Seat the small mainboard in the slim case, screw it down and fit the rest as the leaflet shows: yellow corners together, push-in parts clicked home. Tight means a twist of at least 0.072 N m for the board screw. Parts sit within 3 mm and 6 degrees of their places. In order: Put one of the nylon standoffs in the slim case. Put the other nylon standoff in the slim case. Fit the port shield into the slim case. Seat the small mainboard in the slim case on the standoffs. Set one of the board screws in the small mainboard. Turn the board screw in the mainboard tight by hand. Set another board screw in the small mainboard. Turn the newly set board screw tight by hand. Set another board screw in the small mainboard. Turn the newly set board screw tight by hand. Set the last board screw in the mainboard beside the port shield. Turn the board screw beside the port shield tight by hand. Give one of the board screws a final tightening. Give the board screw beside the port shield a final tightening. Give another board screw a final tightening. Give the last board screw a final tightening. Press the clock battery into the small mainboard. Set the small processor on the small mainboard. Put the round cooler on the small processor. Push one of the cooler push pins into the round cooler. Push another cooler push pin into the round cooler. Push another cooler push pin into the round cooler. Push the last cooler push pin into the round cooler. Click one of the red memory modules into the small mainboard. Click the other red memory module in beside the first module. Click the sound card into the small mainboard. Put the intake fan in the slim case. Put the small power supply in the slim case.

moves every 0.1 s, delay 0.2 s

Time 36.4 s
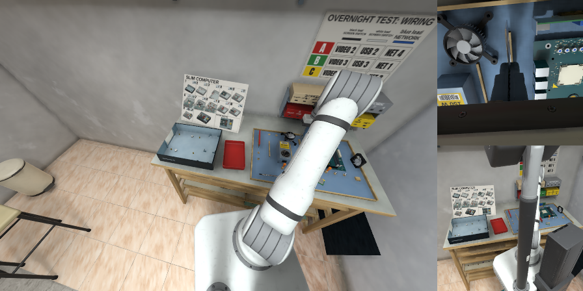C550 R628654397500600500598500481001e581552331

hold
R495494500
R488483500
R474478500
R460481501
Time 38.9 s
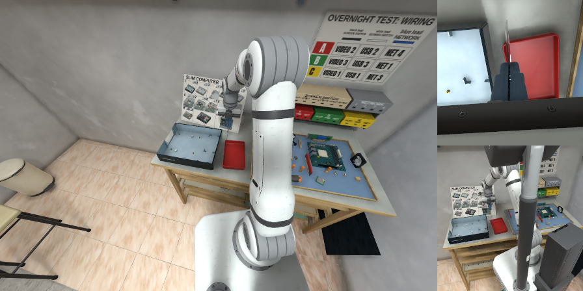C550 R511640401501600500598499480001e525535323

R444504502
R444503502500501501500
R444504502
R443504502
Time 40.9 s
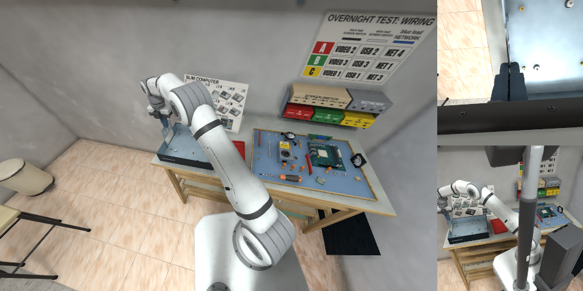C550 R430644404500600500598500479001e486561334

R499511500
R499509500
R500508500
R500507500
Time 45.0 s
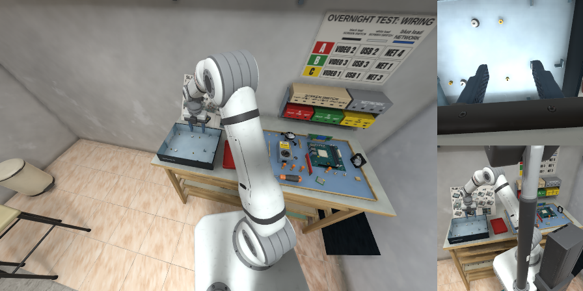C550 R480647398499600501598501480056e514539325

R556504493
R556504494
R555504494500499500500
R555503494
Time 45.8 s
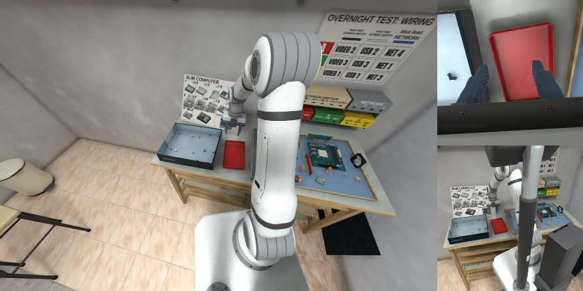C550 R528647392498600501598503480056e535531319

R555503493
R555504493500500500500
R555504494
R555504494
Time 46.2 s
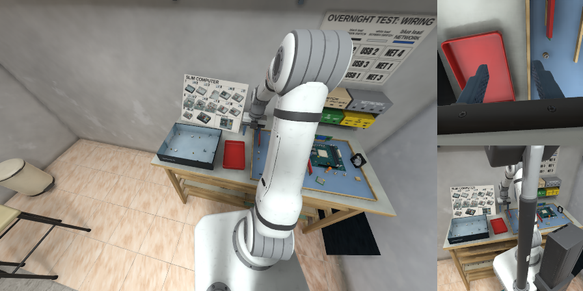C550 R552647389497600501598504481056e545531317

R555504494500499500500
R556504494
R556504493
R555504493500500500500
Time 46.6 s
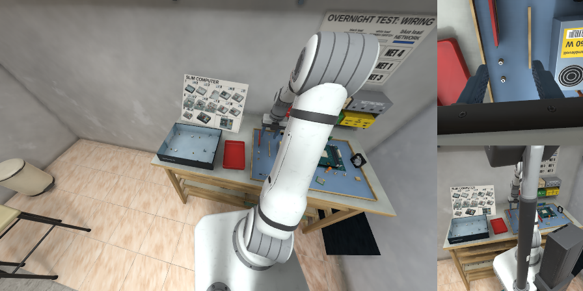C550 R579647386496600501598504481056e555533317

R555504494
R555504494
R555504494500500500500
R555505493
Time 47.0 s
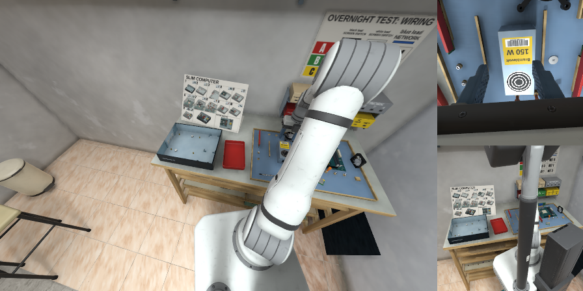C550 R600647384495600501598505482056e566536318

R555507493
R555508494
R555510494500500500500
R554513494
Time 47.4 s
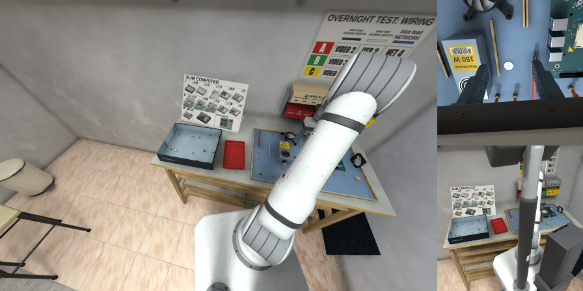C550 R624648381495600501598505482056e579543319

R550517494
R543521495
R530523497
R516522498
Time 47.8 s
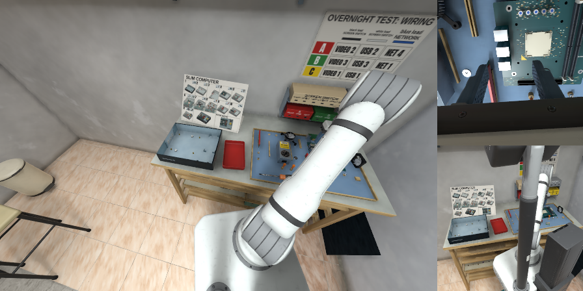C550 R647652378494600501598506482056e592553321

R505515499
hold
hold
hold
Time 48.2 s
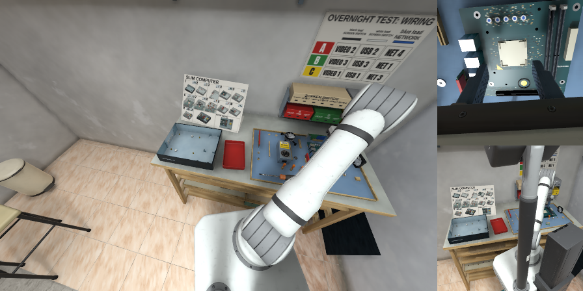C550 R653658378495600501598506482056e595557322

R501512500503500496500
R501522500505501494500
R500527499504501495500
R500527500
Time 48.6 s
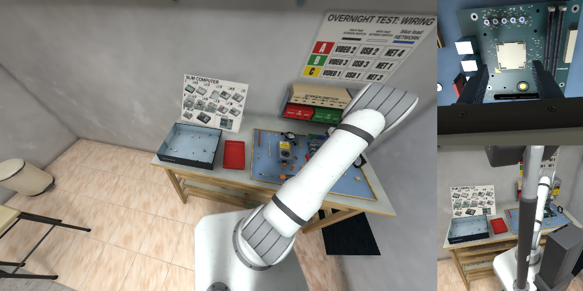C550 R653663378500600506598501481056e595556322

R500524500
R500520500
R500513500
hold
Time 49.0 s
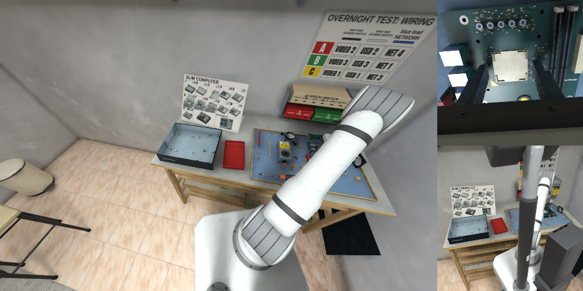C550 R653671378501600506598500481056e596559323

hold
R500504500500500500460
R500504500500500500460
R500505500500500500460
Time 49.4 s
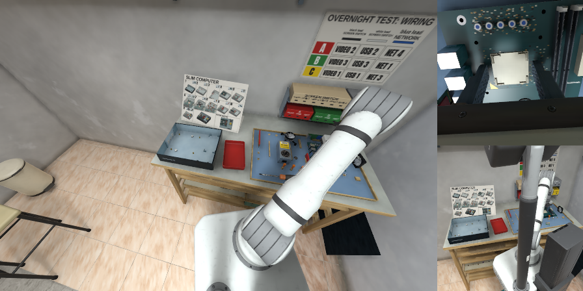C550 R653671378501600506598500481054e597559324

R500505500500500500460
R500505500500500500490
R500505500500500500490
R500505500500500500490
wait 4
R500499500
R500493500
R501485500
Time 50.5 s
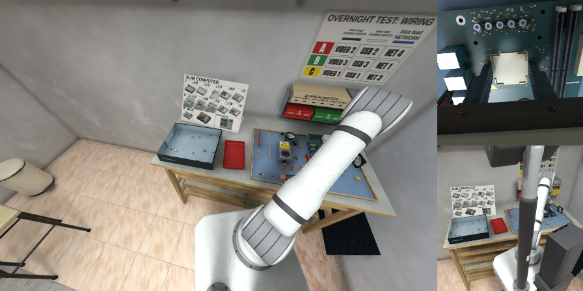C550 R653671378501600506598500481046e596559323

R500483500
R500489500
R500498500
hold
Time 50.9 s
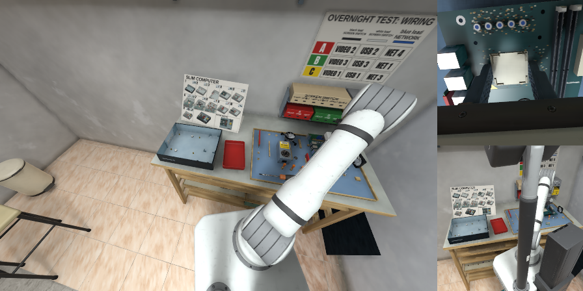C550 R653664378501600506598500481046e595556322

hold
R494494500
R486485501
R472482503
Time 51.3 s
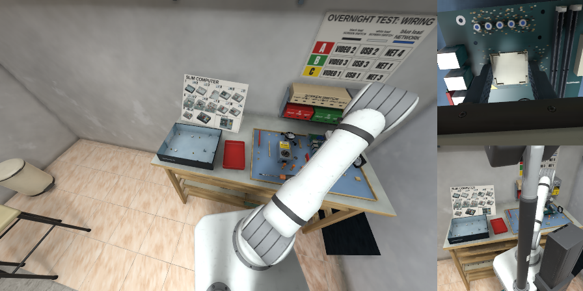C550 R652663378501600506598500481046e594555321

R459486504
R450491505499500500500
R446494505
R446497506
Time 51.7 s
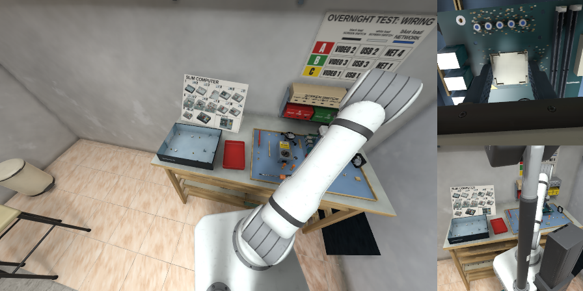C550 R637655379502600506598499481046e583546320

R446499506
R446500505499500501500
R446501505
R445502506
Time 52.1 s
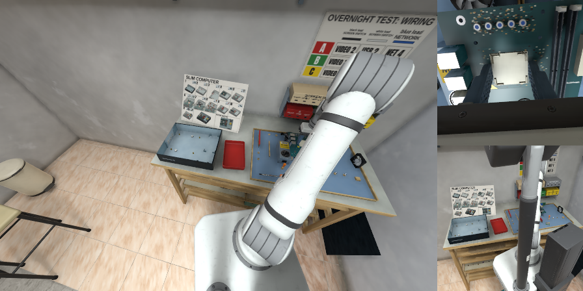C550 R613653382502600505598499481046e571538319

R445503506
R446503505
R446503505499500501500
R446503506
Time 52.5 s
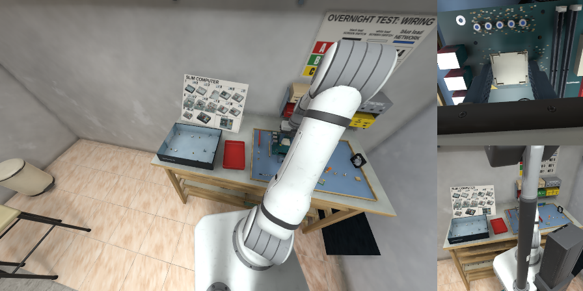C550 R586653385501600505598500481046e559534318

R446503506
R446503506499501500500
R446503505
R446503506
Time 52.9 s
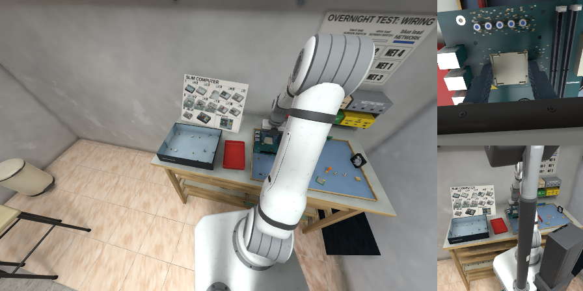C550 R566653387501600504598499480046e549532319

R446502506
R446503506499500501500
R445503506
R446503506
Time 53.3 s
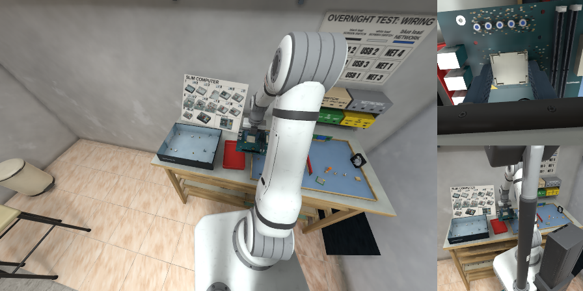C550 R542653389501600503598499479046e539532320

R446503506
R446503506
R445503507499500501500
R445503506
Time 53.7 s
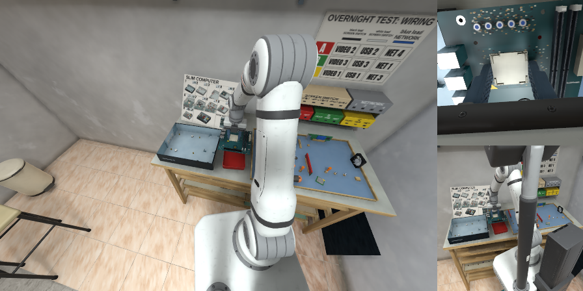C550 R516653392501600502598499479046e529534322

R446503507
R446503506500500500500
R446503507
R446504506
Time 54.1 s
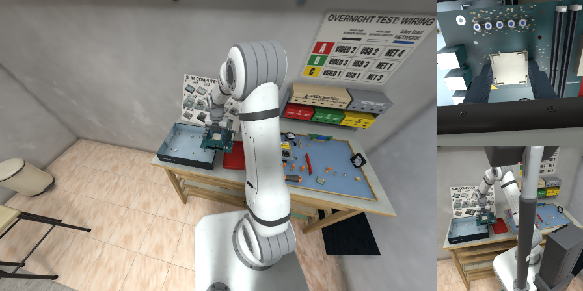C550 R492653395501600501598499479046e518537325

R446504506499500501500
R446504506
R446505506
R449505506
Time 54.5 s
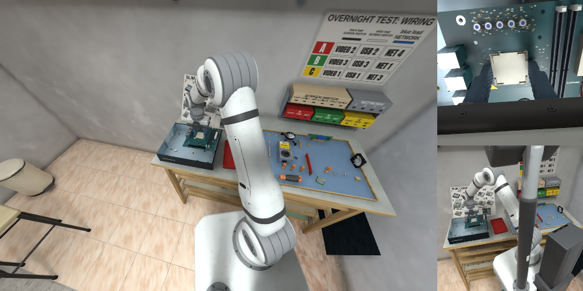C550 R472654397501600500598499479046e507544328

R454506505
R465507504
R476508502
R488506501
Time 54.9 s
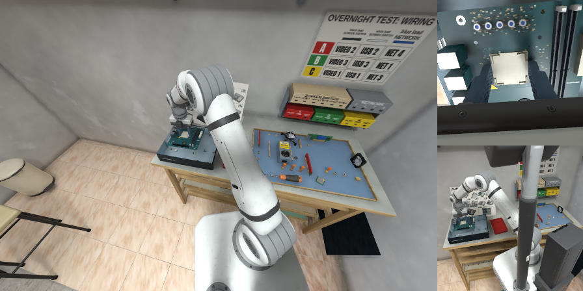C550 R452655399501600500598499479046e496551331

hold
hold
hold
hold
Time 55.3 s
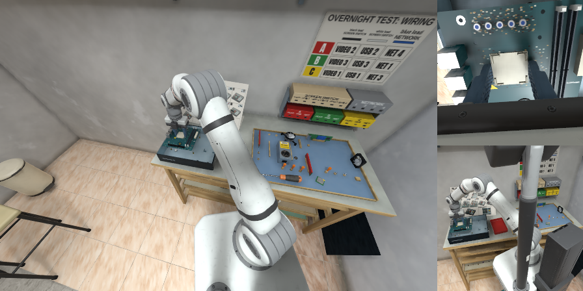C550 R449656399500600500598500479046e495553332

R500511501
R500519501
R500523501
R500523500
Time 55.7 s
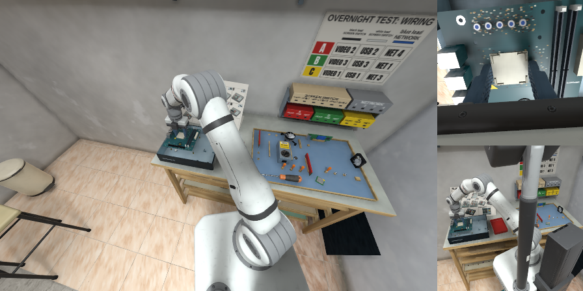C550 R449659400500600500598500479046e494554333

R499521500
R498519500
R498514500
R499508499
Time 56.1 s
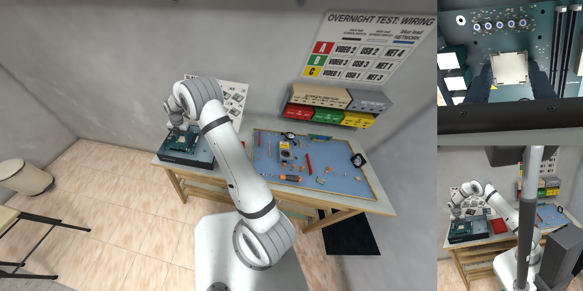C550 R448667400500600500598500479046e492558336

R500506499
R500507500
R500507500
R501506500
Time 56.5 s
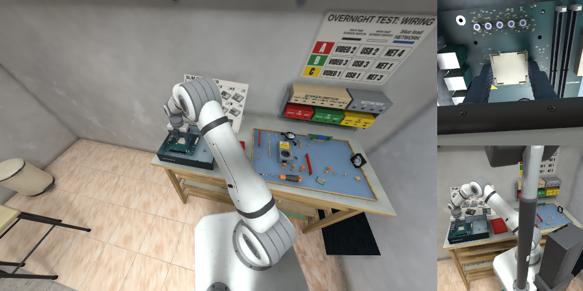C550 R448670400500600500598500479046e491559336

hold
hold
hold
R500504500
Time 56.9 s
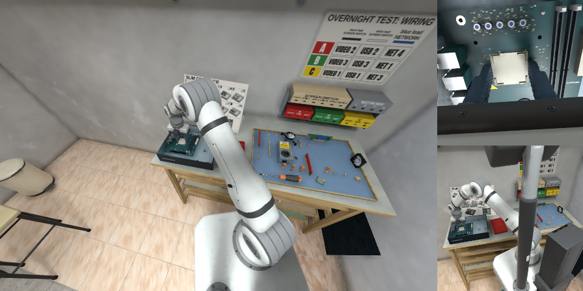C550 R448671400500600500598500479046e491560337

R500505500
R500506500
R500505500
hold
hold
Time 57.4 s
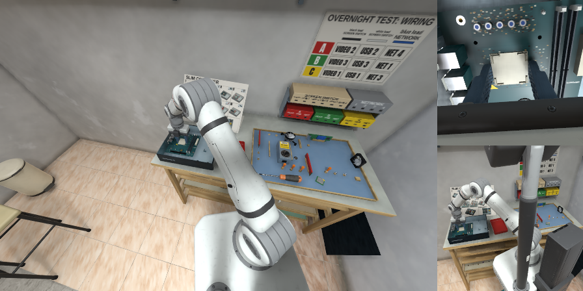C550 R448671400500600501598500479046e491560337

R500504500500500499514
R500503500500501499507
hold
R500503500500500500500
hold
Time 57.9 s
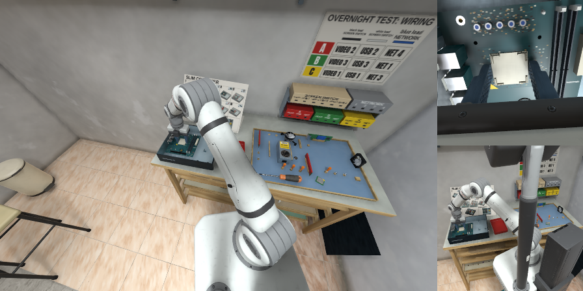C550 R448671400501600500598500478054e491560337

hold
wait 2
R503493499
R509483497500499500469
R521476494500496500500
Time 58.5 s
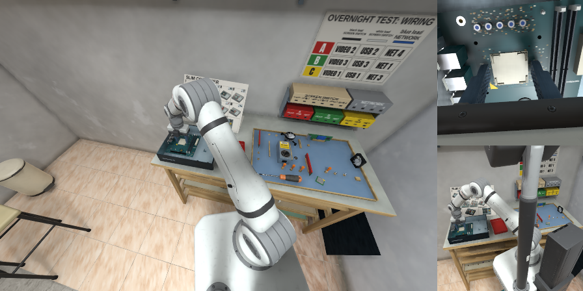C550 R449669400501600500598500479053e492559336

R533476490499493500500
R543480488499491500500
R550487486500491500500
R552493485500490500500
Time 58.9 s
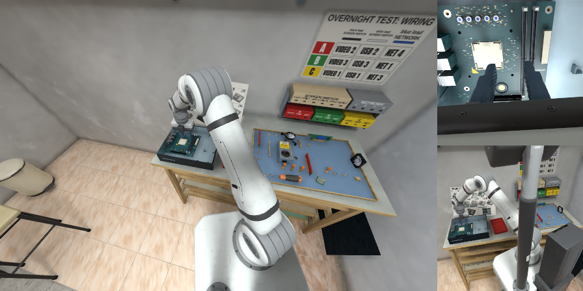C550 R461658396500600500599500488026e501548330

R552496485500490500500
R553499486500489500500
R553501485499488499500
R553502485499488499500
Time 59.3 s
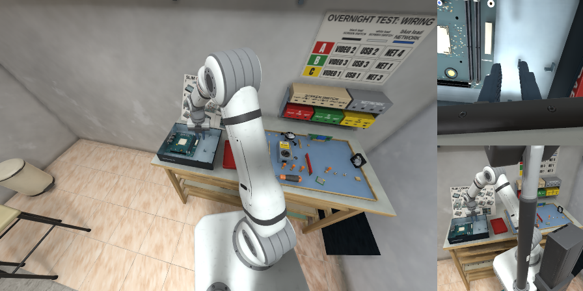C550 R484655390499600501600501503022e513538324

R553503485500488500500
R553503485500488500500
R553504485500488499500
R552505486500488499500
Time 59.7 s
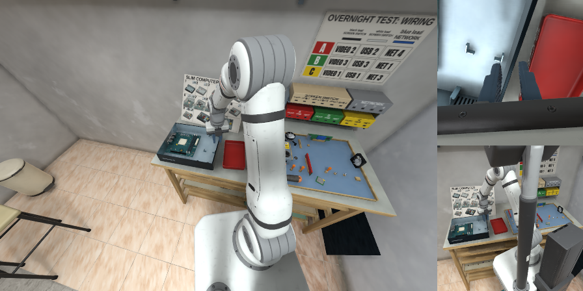C550 R507654383499600500598501521022e524532318

R553505485499489500500
R553506485499489500500
R553508486500490499500
R552511486500490499500
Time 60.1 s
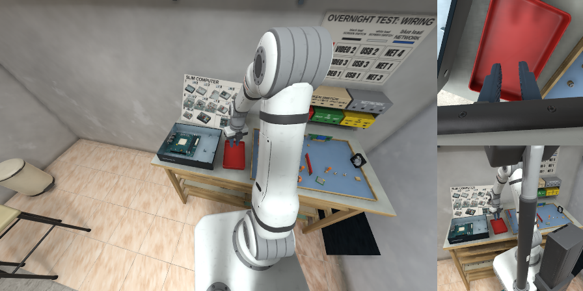C550 R530655377499600500593501538022e534529314

R551513486500491499500
R547518487500492499500
R541522489500492499500
R527525493
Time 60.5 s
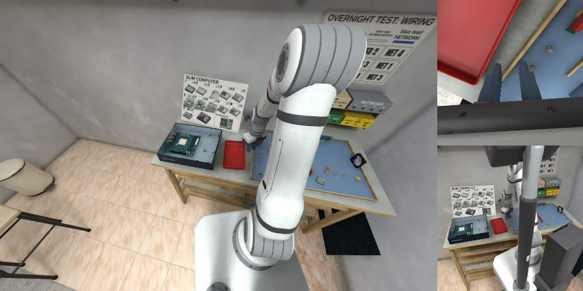C550 R552659371500600500587500550022e543529313

R514523497
R505515499500500500500
hold
hold
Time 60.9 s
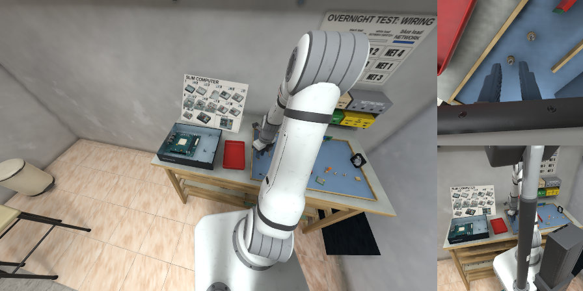C550 R560666369500600500584500554022e548532318

R500504500
hold
hold
R500510500500500500496
R499515500
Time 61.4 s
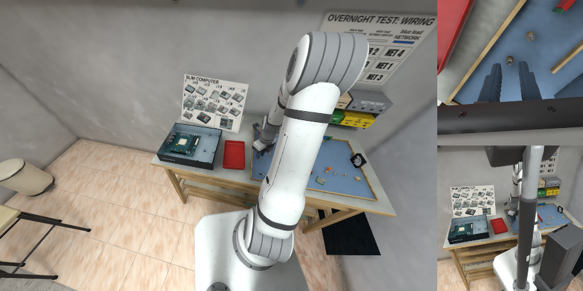C550 R560666369500600500584500554022e548532318

R499516500
R500513500
R500510500
R500506500
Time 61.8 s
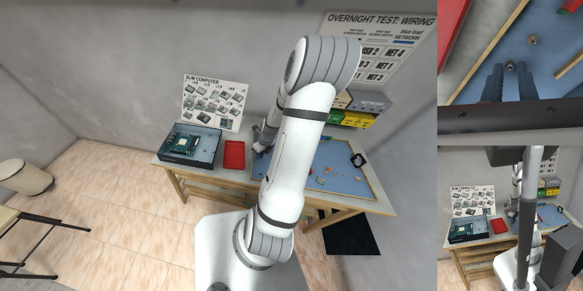C550 R560671369500600500584500554018e549534321

hold
hold
hold
hold
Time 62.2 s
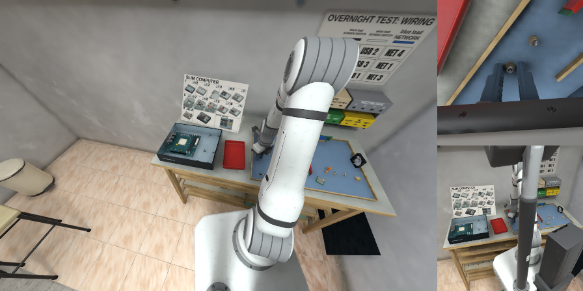C550 R560671369500600500584500554018e549534322

R500504500500500500482
hold
hold
hold
hold
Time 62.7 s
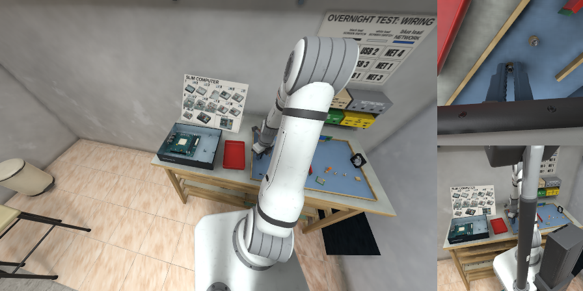C550 R560671369500600500584500554008e549534322

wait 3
R500498500
R500492500
R500487500
R500486500
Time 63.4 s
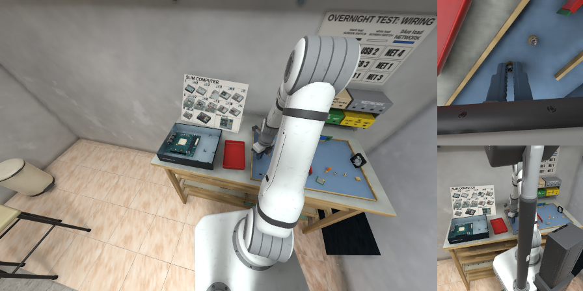C550 R560669369500600500584500554008e549533320

R500491500
hold
hold
hold
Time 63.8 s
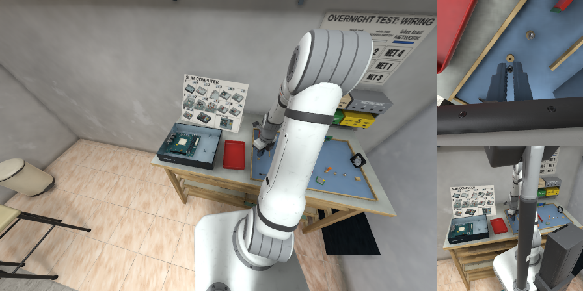C550 R560664369500600500584500554008e548531316

hold
R495495501
R487486502500499500500
R473483503500495500500
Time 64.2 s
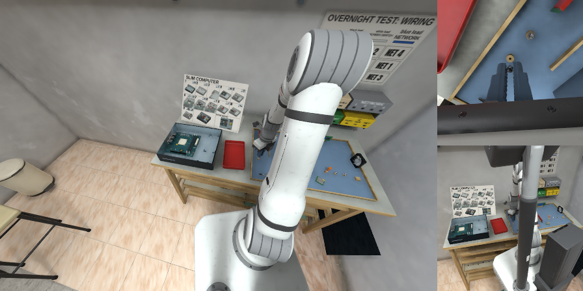C550 R559663369500600500584500554008e547530315

R461486505500492500500
R453490507500490500500
R448494507500489500500
R447497507500488501500
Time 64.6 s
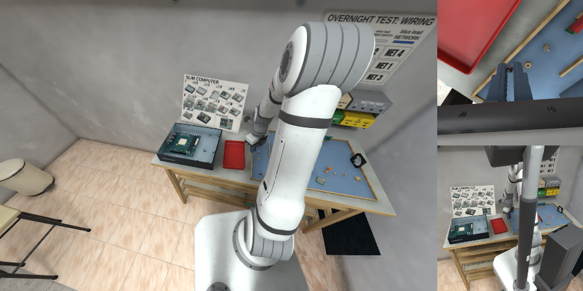C550 R544655371500600500578499562008e540527310

R446500508500488501500
R446502508500487501500
R446503507500487501500
R447504508500486501500
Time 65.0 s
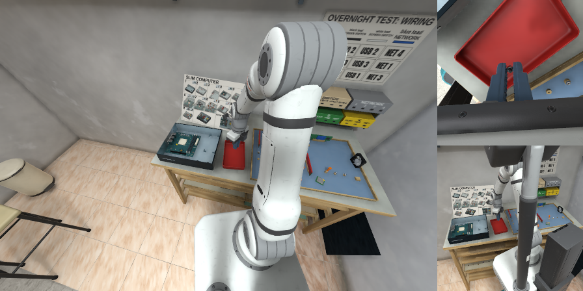C550 R520653374500600500566500575008e530528311

R447504508500485500500
R446504508500485500500
R445504507500485501500
R446505507500485501500
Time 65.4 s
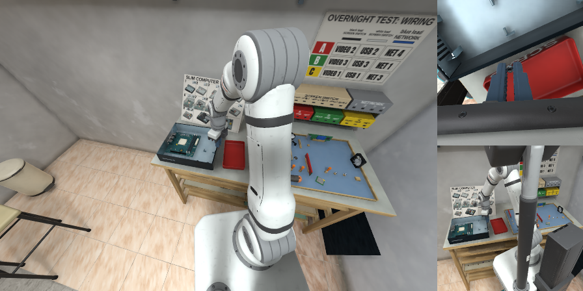C550 R497652378501600500548499588008e520531314

R447505508500485501500
R446505508500486501500
R446506508500487501500
R447508507500487500500
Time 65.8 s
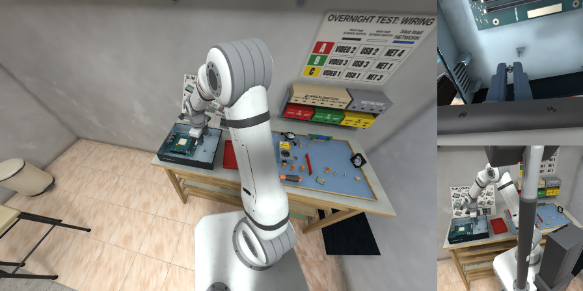C550 R474653381500600500528500596008e509536318

R447510507500488500500
R447512508500489501500
R448515508500489501500
R454521507500490501500
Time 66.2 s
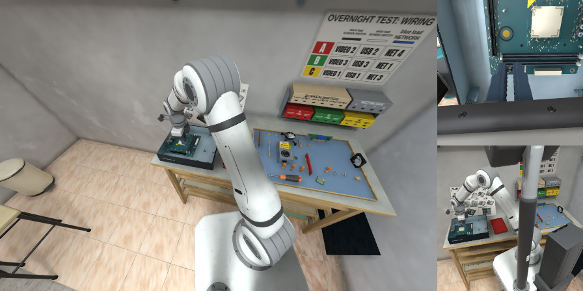C550 R451655384500600500510500600008e497544323

R461526505500491501500
R475526503
R488523502
R496515501
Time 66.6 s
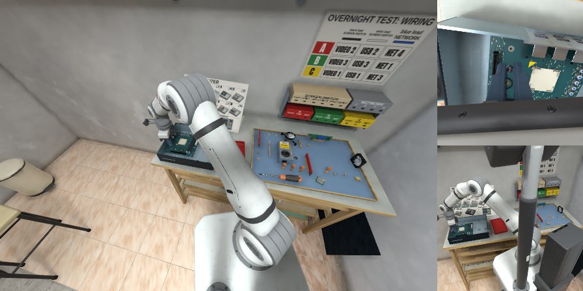C550 R434663386500600499497501600008e486555328

hold
hold
hold
hold
R501510500500499500500
